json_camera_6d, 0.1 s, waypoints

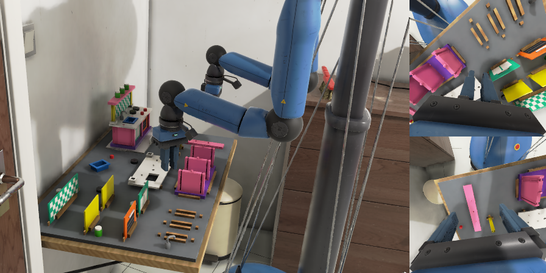R 26 -83 1744, -7 91 40, -19 38 -90, 94. L -106 85 1381, -7 91 41, -83 17 -53, 18. Base. Camera 1536, 7 -91 -40
{"right": {"position": [0.026, -0.083, 1.744], "rotation": [0.978, 0.140, -0.152, -0.195, 0.381, -0.904], "gripper": 0.094}, "left": {"position": [-0.106, 0.085, 1.381], "rotation": [0.553, 0.375, -0.744, -0.830, 0.170, -0.531], "gripper": 0.018}, "base": [0.000, 0.000, 0.000]}

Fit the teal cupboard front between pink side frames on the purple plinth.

{"right": {"position": [0.026, -0.084, 1.744], "rotation": [0.978, 0.140, -0.152, -0.195, 0.381, -0.904], "gripper": 0.094}, "left": {"position": [-0.141, 0.094, 1.362], "rotation": [0.221, 0.409, -0.885, -0.973, 0.026, -0.231], "gripper": 0.018}, "base": [0.000, 0.000, 0.000]}
